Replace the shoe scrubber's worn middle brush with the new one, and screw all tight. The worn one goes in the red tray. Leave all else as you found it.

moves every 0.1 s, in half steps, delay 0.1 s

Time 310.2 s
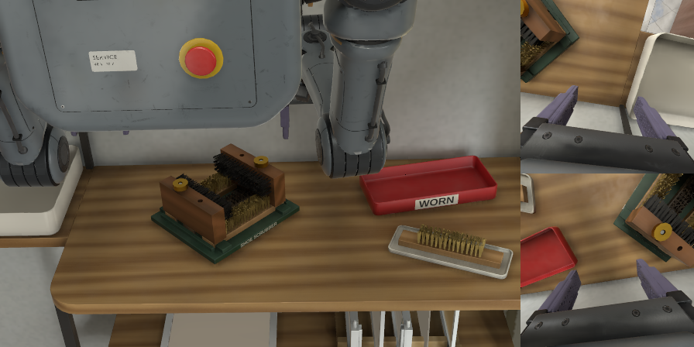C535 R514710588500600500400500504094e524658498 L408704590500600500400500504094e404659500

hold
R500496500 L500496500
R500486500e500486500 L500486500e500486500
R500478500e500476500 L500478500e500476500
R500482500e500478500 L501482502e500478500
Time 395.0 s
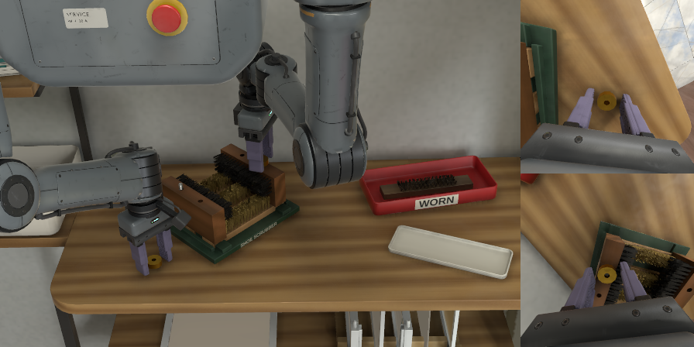C535 R488719578500600500466500406044e516659493 L436745534500600500427500431044e401651464

R500500500
L500500500500500500460
L500500500500500500460
L500500500500500500460
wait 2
L500500500500500500467
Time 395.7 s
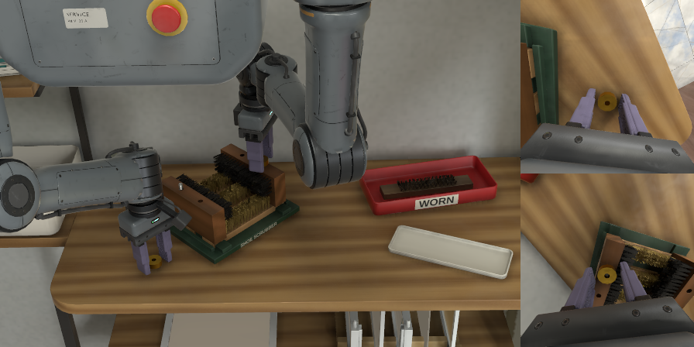C535 R488719578500600500466500406044e516659493 L436745534500600500427500431029e401651464

hold
hold
R500500500500494500500 L500494500500496500500
R500500500500460500500 L498472501500474500500
R500500500500422500500 L500446500500450500500
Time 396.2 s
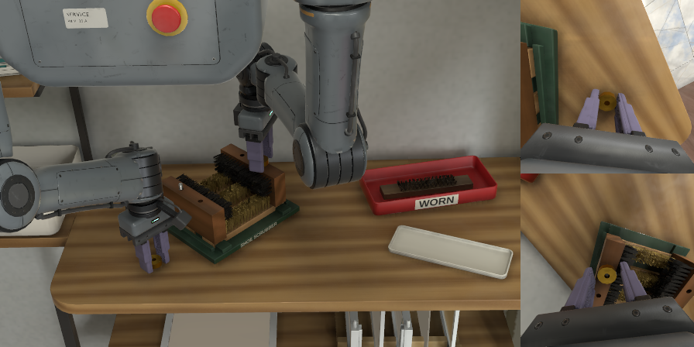C535 R488719578500600500467500405044e516659493 L436744534500600500428500430029e401651464

R501500502500406500500 L502428499500432500500
R501500502500408500500 L500422500498426501500
R498500501498432501500 L501440502498442501500e483516533
R498500501498458501500 L501464502499464503500e473520539
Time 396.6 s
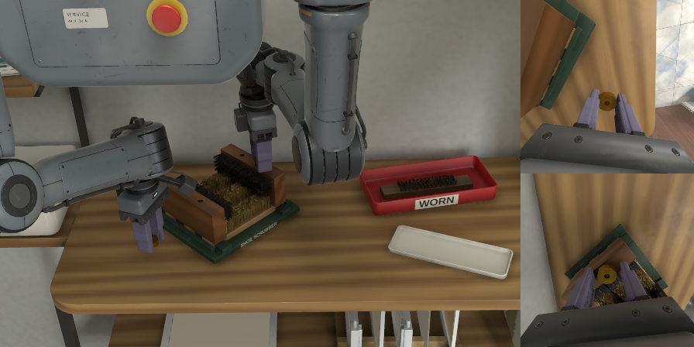C535 R488719578500600500537500407044e515658495 L436728534501600500472500404029e401652465

R499500498500470500500 L504474507500474500500e450522552
R502500499500472500500 L507474505501476497500e393526589
R501500502500472500500 L499476503500476500500e373518608
R496500502500472500500 L488478499498474501500e401504596
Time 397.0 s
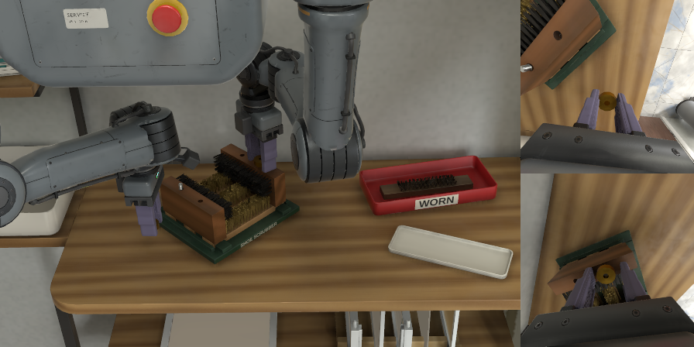C535 R488719578500600500556500417044e514659496 L438723535501600501490501400029e389656476

R500500500500468500500 L499474503497468499500e434496581
R504500498500448500500 L513470516497448499500e454494591
R500500500500426500500 L516464535498428501500e472492586
R499500503500412500500 L521472550500420500500e501498551
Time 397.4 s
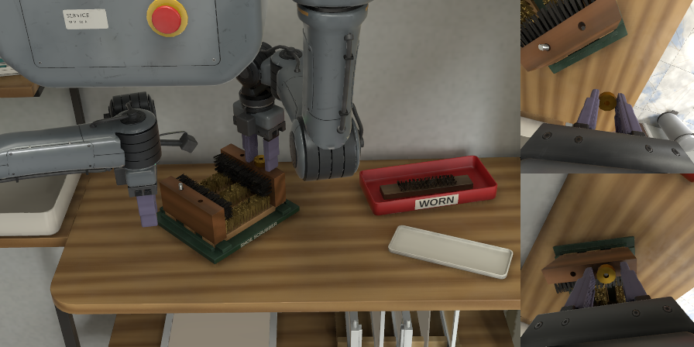C535 R488719578500600500578500437044e514658497 L438717536500600500519500402029e373656497

R500500500498406501500 L530486559500418500500e531508516
R502500499498404501500 L535496563500420500500e547512503
R500500500500404500500e497498513 L531500565502422499500e549510509
R498500501500404500500e500500504 L526500559502430499500e548506520
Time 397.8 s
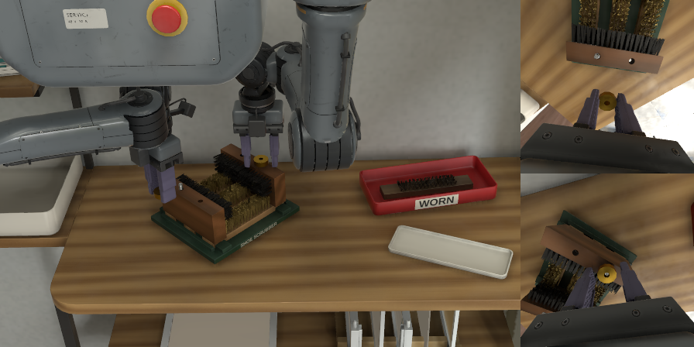C535 R488719578500600500599500511044e514658503 L444713550500600499576500435029e380657504

R501500497498406501500e497500504 L522500547500444500500e541502528
R500500500498436501500 L513498529500466500500
R498500501500474500500 L505498511502486499500
hold
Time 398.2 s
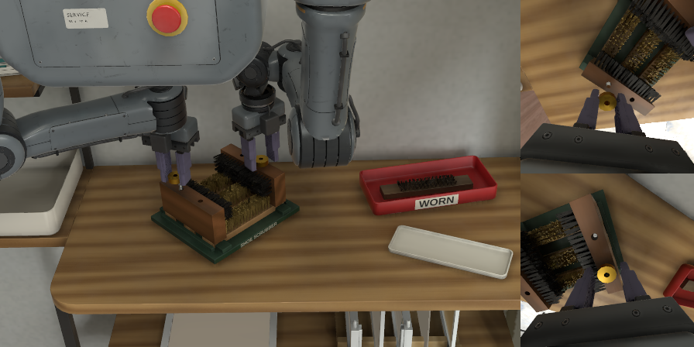C535 R488719578500600500580500561044e513657503 L448713558500600499594500465029e386658508

hold
R501500502500502500460 L503506510
R501500502500502500460 L505510518
R503500501500500500460 L507512514
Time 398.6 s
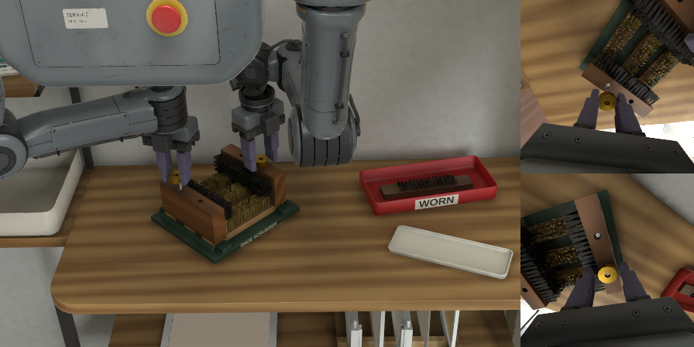C535 R488719578500600500578500562044e514657504 L448714560500600500594500466029e389658507

L505512509501500502500
R500500500500500500470 L500510504
R500500500 L500506504500500500500
L501508502
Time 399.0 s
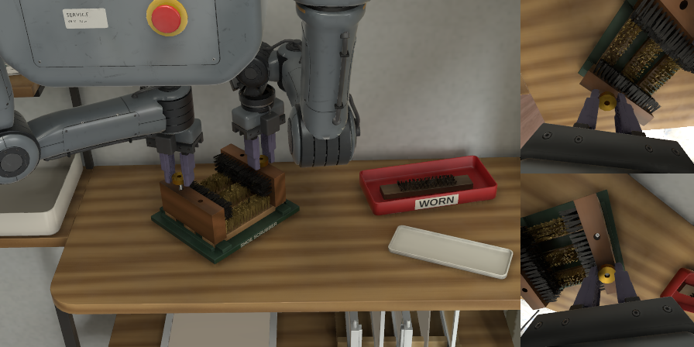C535 R488719578500600500578500563027e514657504 L449717561500600500594500466029e392658506

L502512499
hold
L500502500
hold
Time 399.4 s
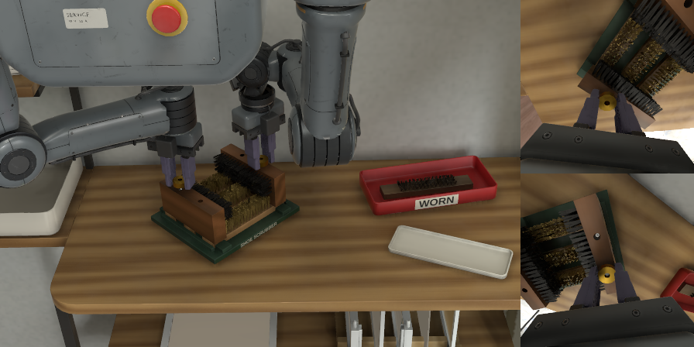C535 R488719578500600500578500563027e514657504 L449718561500600500594500466029e394659504

L500500500
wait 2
L500502500
R500500500500508500500 L500504500500508500500
R500500500500546500500 L500504500500546500500
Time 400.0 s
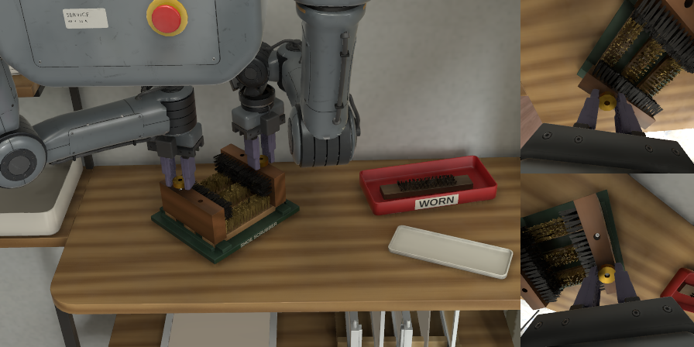C535 R488719578500600500578500562027e514657503 L449719561500600500594500465029e394659503

R500500500500586500500 L500500500500586500500
R500500500500606500500 L500500500500606500500
R500500500500610500500 L500500500500610500500
R500500500500608500500 L500500500498608501500
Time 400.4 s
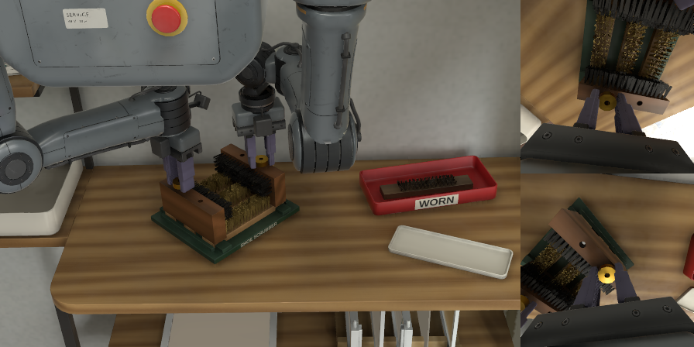C535 R488719578500600500600500503027e514658498 L449719561500600500555500416029e392659499

R500500500500608500500 L498500501498608501500
R500500500500608500500 L498500501500610500500
R501500502500608500500 L498500501500610500500
R501500502500608500500 L498500501500608500500
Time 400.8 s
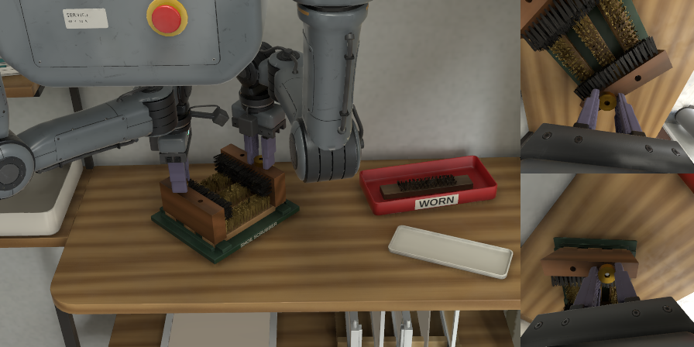C535 R488719578500600500570500429027e515659494 L449719561500600500475500403029e390659496

R503500501500608500500 L499500503498608501500
R502500499500608500500 L499500503498608501500
R502500499500608500500 L499500503500608500500
R502500499500610500500 L499500503500608500500
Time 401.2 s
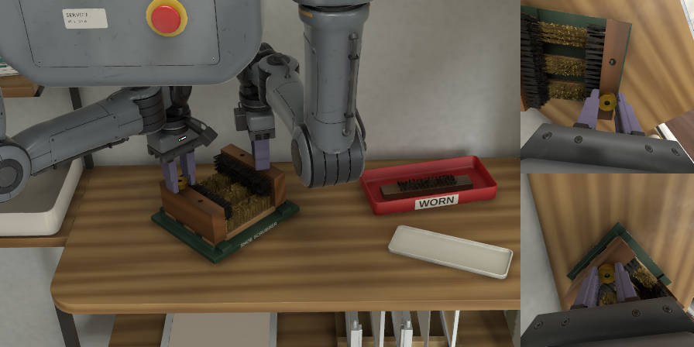C535 R488720578500600500506500400027e515659493 L449719561500600500418500443029e390659494

R502500499500610500500 L500500504500608500500
R502500499500608500500 L500500504500608500500
R502500499500606500500 L502500504500608500500
R502500499498606501500 L502500504500608500500
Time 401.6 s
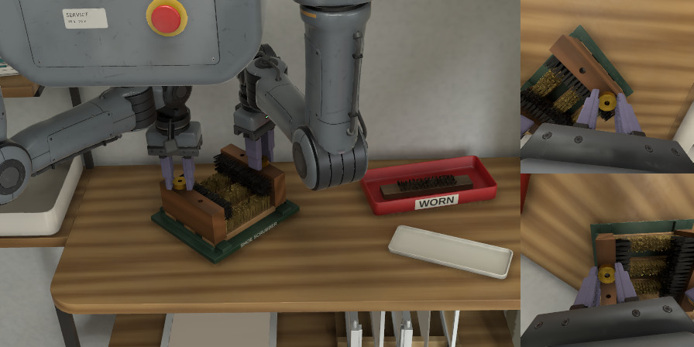C535 R488720578500600501423500436027e516659492 L449719561500600500405500532029e391659492

R502500499498608501500 L502500504500610500500
R502500499498608501500 L502500504500608500500
R500500500498610501500e491498522 L504500503500608500500
R500500500498608501500 L504500503500608500500
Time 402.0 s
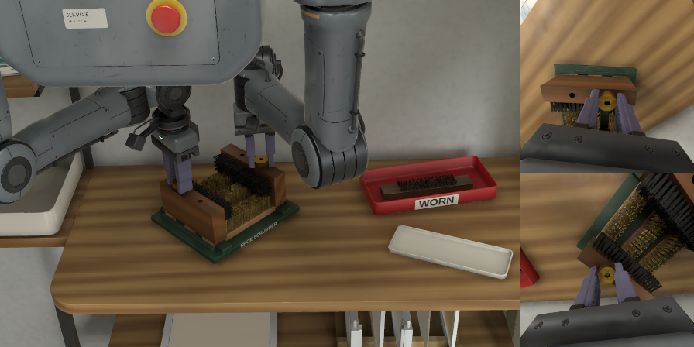C535 R488720578500600501401500513027e515659495 L449719561500600500459500591029e393659493

R500500500498608501500 L504500503500608500500
R500500500500608500500 L504500503500610500500
R500500500500608500500 L503500501498608501500
R500500500500608500500 L503500501498608501500e526500525
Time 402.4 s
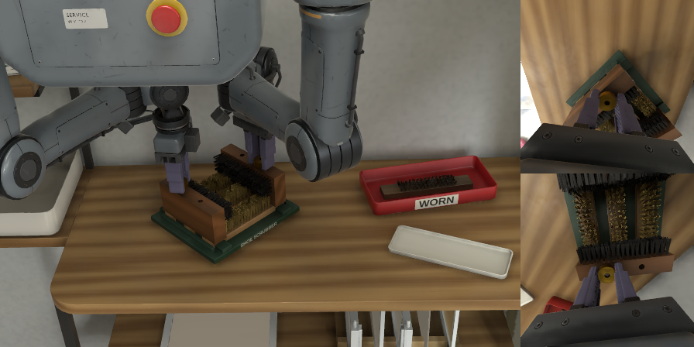C535 R488720578500600500442500582027e513658500 L449719561500600500539500592029e396659496

R500500500500608500500e485496514 L503500501500608500500
R500500500500608500500e492498506 L503500501500608500500e510500511
R500500500500608500500e496500502 L502502499498608501500e503500501
R500500500500608500500e499502498 L502502499498610501500e502500499
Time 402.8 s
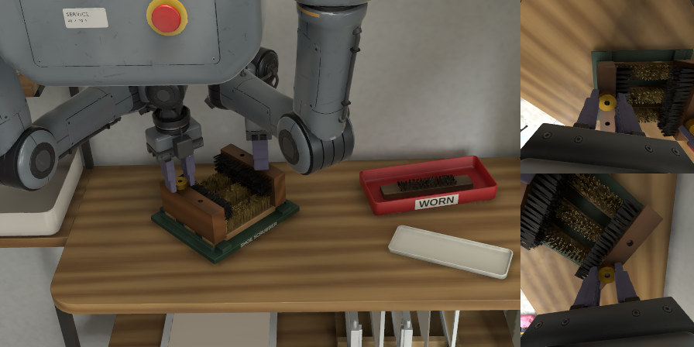C535 R488720578500600500510500599027e511658502 L449719562500600500590500544029e399659499

R500500500500608500500e501502497 L502502499500610500500e503500501
R500500500500608500500e500502500 L502502499500608500500e503502501
R500500500500608500500e498500501 L502502499498608501500e503500501
R500500500500608500500e497500499 L500502500500610500500e500500500
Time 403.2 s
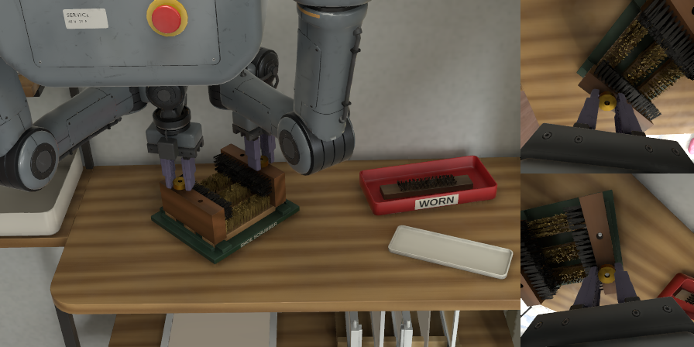C535 R488720578500600500585500552027e511658502 L449719562500600500589500454029e399659499

R500500500500602500500e497500499 L500502500500602500500e501500502
R500500500500564500500 L500500500500562500500
R500500500500522500500 L500500500500522500500
R500500500500504500500
